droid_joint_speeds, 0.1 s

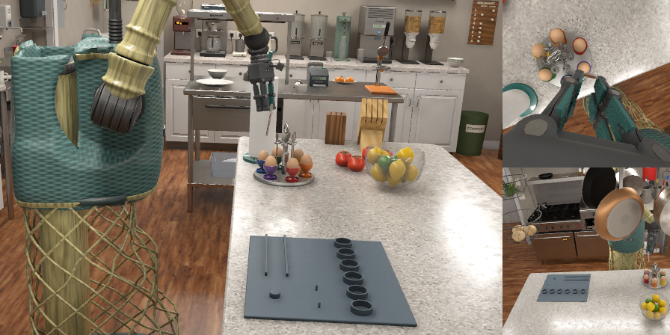R joints 161 -5 43 116 -30 -51 106, 544 96 272, 16 -18 -97, -69 -73 2, 21. Torso joints 686. Base. Camera 260 -2024 665, 11 95 -28, 99 -10 4

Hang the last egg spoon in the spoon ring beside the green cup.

[-0.29, -0.24, 0.31, -0.59, -0.47, -0.61, 0.60, 0.89, -0.014, 0.000, 0.000, 0.00]
